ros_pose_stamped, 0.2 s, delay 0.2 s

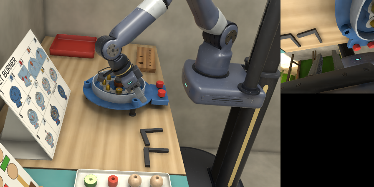R 378 273 136, -58 -9 -81, 18 -98 -2, 28. Base. Camera 486 1201 701, -9 -86 -51, -99 4 11
pose: {position: {x: 0.3775, y: 0.2725, z: 0.1358}, orientation: {x: 0.947, y: 0.091, z: -0.307, w: 0.019}}
gripper: {position: 0.0284}
base: {forward: 0.0000, left: 0.0000, turn_left: 0.000}

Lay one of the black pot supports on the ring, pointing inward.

pose: {position: {x: 0.3619, y: 0.3046, z: 0.0778}, orientation: {x: 0.921, y: 0.086, z: -0.378, w: 0.038}}
